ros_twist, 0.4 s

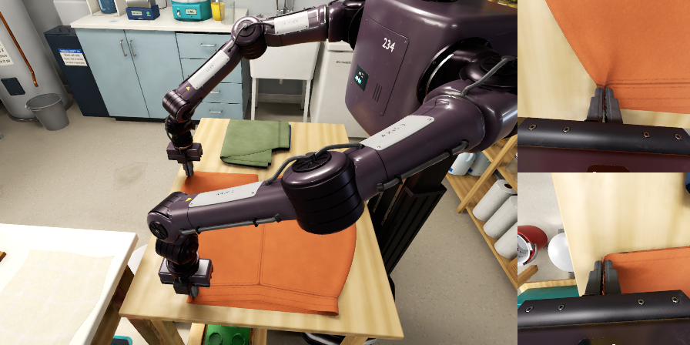R 601 -247 817, 0 0 -100, -97 25 0, 3. L 592 201 816, 0 0 -100, -97 26 0, 3. Base. Camera 491 535 1505, -14 -72 -68, -98 18 1

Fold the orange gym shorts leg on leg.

right_twist: {linear: {x: -0.015, y: 0.005, z: 0.078}, angular: {x: -0.01, y: 0.01, z: 0.00}}
right_gripper: {position: 0.000}
left_twist: {linear: {x: -0.011, y: 0.002, z: 0.029}, angular: {x: 0.00, y: 0.01, z: 0.02}}
left_gripper: {position: 0.005}
cmd_vel: {linear: {x: 0.000, y: 0.000}, angular: {z: 0.000}}
